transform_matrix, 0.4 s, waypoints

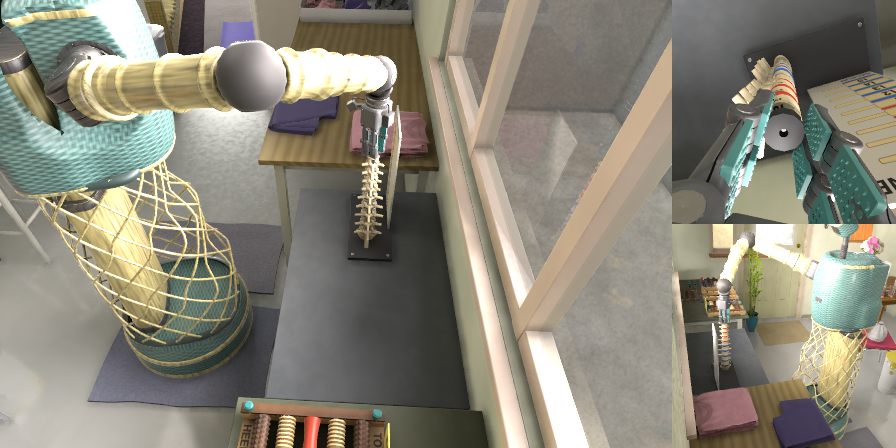R 768 -222 410, 0 1 -100, 74 68 0, 28. Base. Camera 462 -1223 1171, 13 68 -72, 98 -19 0
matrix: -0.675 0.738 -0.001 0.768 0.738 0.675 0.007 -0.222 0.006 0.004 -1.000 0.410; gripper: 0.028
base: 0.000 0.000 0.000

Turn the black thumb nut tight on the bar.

matrix: 0.119 0.993 -0.007 0.770 0.993 -0.118 0.006 -0.221 0.005 -0.008 -1.000 0.410; gripper: 0.027
